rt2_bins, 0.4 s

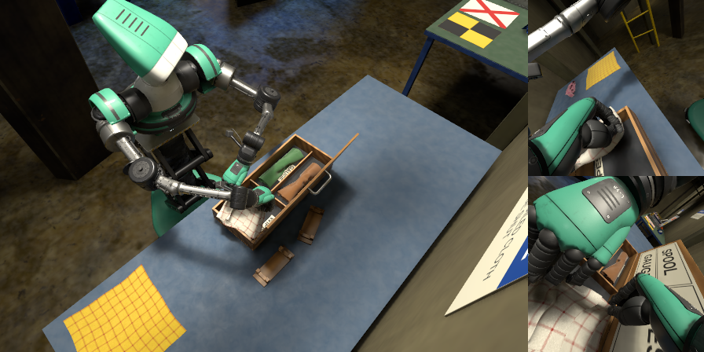R 619 9 968, 12 2 -99, -19 98 0, 0, tips 17 42 125, 22 53 126, 5 45 123, -12 47 121, -28 49 109. L 479 -11 970, -4 -1 -100, -11 99 0, 0, tips 12 -59 117, 20 -51 122, 3 -65 124, -12 -58 121, -27 -60 109. Base. Camera 1064 -425 2069, -40 40 -82, 69 73 2

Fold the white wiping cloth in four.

0 125 145 110 129 123 134 255 128 128 128 128 128 128 128 128 128 128 128 128 128 128 128 127 146 110 128 128 128 255 128 128 128 128 128 128 128 128 128 128 128 128 128 128 128 128 128 128
